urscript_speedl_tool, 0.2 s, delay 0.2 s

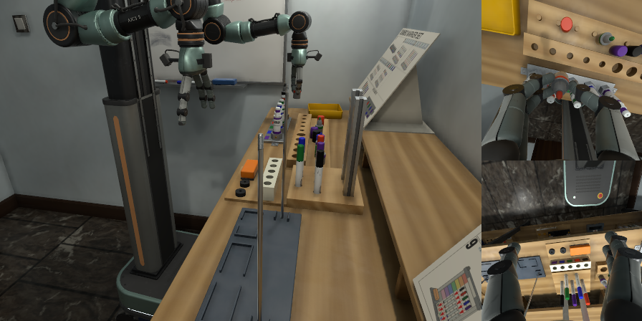R -112 204 761, 0 100 0, 31 0 95, 126, tips 0 -75 146, 12 74 147, -12 74 147. L 209 252 1214, 0 100 0, -4 0 -100, 19, tips 0 18 145, 12 -18 147, -12 -18 146. Base. Camera 1201, -1 41 91, 100 2 0

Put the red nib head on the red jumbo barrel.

speedl(in_tool([0.000, 0.000, 0.000, 0.00, 0.00, 0.00]), a=5) # right
rq_move(0) # right
set_thumb([0.000, 0.000, 0.000]) # right
set_index([0.000, 0.000, 0.000]) # right
set_middle([0.000, 0.000, 0.000]) # right
speedl(in_tool([-0.066, -0.070, -0.003, 0.01, 0.02, -1.86]), a=5) # left
rq_move(246) # left
set_thumb([0.000, 0.000, 0.000]) # left
set_index([0.000, 0.000, 0.000]) # left
set_middle([0.000, 0.000, 0.000]) # left
set_base([0.000, 0.000, 0.00])
